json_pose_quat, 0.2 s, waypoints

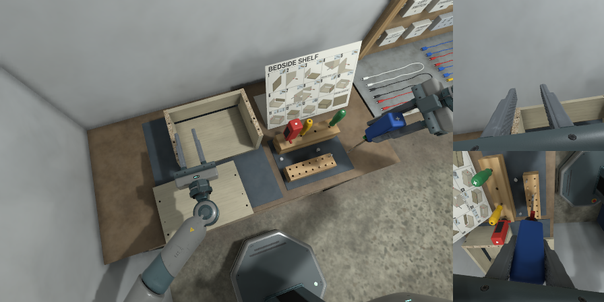R 484 -278 1217, 12 47 -88, -97 25 0, 42. L 685 255 1136, 100 -2 0, -2 -100 -1, 45. Base. Camera 354 225 1810, 33 -11 -94, -32 -95 0
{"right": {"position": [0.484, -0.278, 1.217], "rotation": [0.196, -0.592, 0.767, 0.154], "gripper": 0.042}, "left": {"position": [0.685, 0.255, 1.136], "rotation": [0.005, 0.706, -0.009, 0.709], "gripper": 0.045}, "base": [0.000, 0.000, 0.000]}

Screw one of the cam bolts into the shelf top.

{"right": {"position": [0.484, -0.279, 1.218], "gripper": 0.032}, "left": {"position": [0.685, 0.247, 1.136]}, "base": [-0.001, 0.004, 0.000]}
